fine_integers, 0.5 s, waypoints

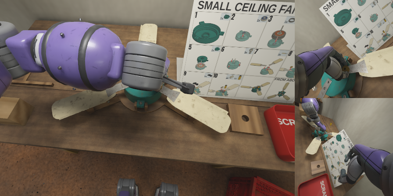R 364 -416 323, 0 -1 -100, 74 67 0, 16, tips 17 25 106, 17 69 108, 6 44 74, -10 40 66. L 417 -5 94, 0 0 -100, -99 16 0, 19, tips 15 -30 124, 24 -64 126, 6 -64 125, -10 -40 64. Base. Head 6 61. Camera 159 6 470, 48 5 -88, 10 -100 0
36404,-41575,32311,12680,28686,-50,1579,1670,2532,10615,1728,6870,10795,632,4350,7405,-986,4047,6601,41704,-453,9356,-20332,23896,-28,1861,1541,-3032,12384,2397,-6379,12570,630,-6406,12458,-993,-4001,6413,0,0,0,970,10704

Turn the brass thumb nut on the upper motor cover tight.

36412,-41560,32312,12682,28685,-56,1606,1664,2529,10608,1732,6861,10789,634,4309,7360,-985,4047,6611,41707,-332,9234,-6771,30721,91,283,1641,-4691,11834,2194,-5314,12219,620,-5669,12158,-991,-4053,5844,2,5,0,984,10695
